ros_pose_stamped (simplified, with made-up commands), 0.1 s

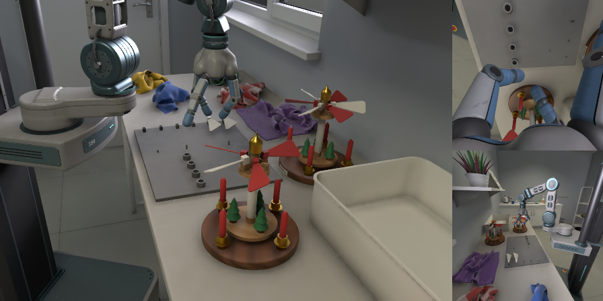R 490 43 207, 1 0 -100, 95 -31 1, 21, tips 0 -20 158, 124 0 138, 0 20 157, -124 0 138. Base. Camera 683 -854 563, -16 88 -45, 98 19 3
pose: {position: {x: 0.4899, y: 0.0429, z: 0.2065}, orientation: {x: 0.810, y: 0.587, z: 0.006, w: 0.002}}
gripper: {position: 0.0213}
thumb: {thumb_x: 0.0000, thumb_y: -0.0203, thumb_z: 0.1579}
index: {index_x: 0.1238, index_y: 0.0000, index_z: 0.1383}
middle: {middle_x: 0.0000, middle_y: 0.0200, middle_z: 0.1570}
ring: {ring_x: -0.1238, ring_y: 0.0000, ring_z: 0.1379}
base: {forward: 0.0000, left: 0.0000, turn_left: 0.000}

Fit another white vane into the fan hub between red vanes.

pose: {position: {x: 0.4723, y: 0.1012, z: 0.1884}, orientation: {x: 0.767, y: 0.642, z: 0.003, w: -0.001}}
gripper: {position: 0.0212}
index: {index_x: 0.1233, index_y: 0.0000, index_z: 0.1381}
middle: {middle_x: 0.0000, middle_y: 0.0197, middle_z: 0.1570}
ring: {ring_x: -0.1248, ring_y: 0.0000, ring_z: 0.1379}
